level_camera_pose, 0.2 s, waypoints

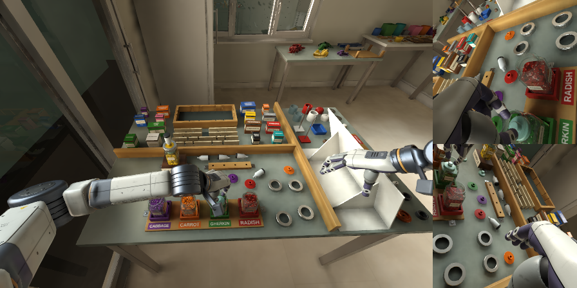R 386 455 284, 0 100 0, -73 0 68, 96, tips 15 -12 123, 21 106 124, 4 106 125, -13 107 122, -28 104 102. L 11 569 294, 0 100 0, -74 0 -67, 6, tips 16 -33 124, 16 -64 125, 7 -45 63, -10 -42 56, -22 -41 51. Base. Camera 698, 0 72 70, 100 0 0
R597614321500600500427500568096t500500500i500500500m500500500r500500500l500500500 L503642324500600500426500433006t500500500i500500500m500500500r500500500l500500500 B500500500

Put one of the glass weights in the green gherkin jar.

L499640326500600500426500433018t499511500i499498500m500501506r500502506l500502505
